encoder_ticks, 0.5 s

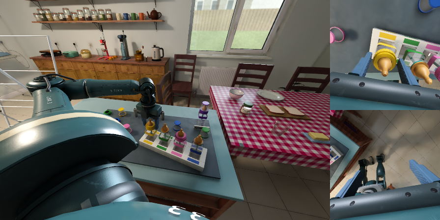R joints -17 142 43 87 -41 103 -150, 393 -276 476, 0 0 -100, 0 -100 0, 110. L joints 62 94 -67 122 -91 85 -129, 325 412 137, 1 0 -100, 37 -93 0, 60. Torso joints 388. Base. Head 46 36. Camera 90 63 532, 56 58 -59, 72 -69 0
1856,3660,2532,3033,1586,3224,346,110,2753,3113,1288,3440,1008,3013,576,60,388,0,0,2048,2573,2458

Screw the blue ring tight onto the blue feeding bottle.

1856,3660,2532,3033,1586,3224,346,110,2807,3139,1370,3421,1086,3126,610,60,388,0,0,2048,2572,2458
